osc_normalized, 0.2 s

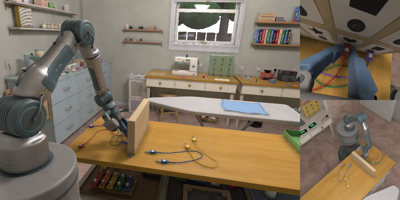R 358 -414 835, -24 -52 -82, -90 43 -1, 19. Base. Camera -683 -257 1382, 92 -24 -30, -24 -97 4

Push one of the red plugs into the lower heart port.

[0.000, 0.000, 0.000, 0.000, 0.000, 0.000, 0.24, 0.000, 0.000, 0.000]
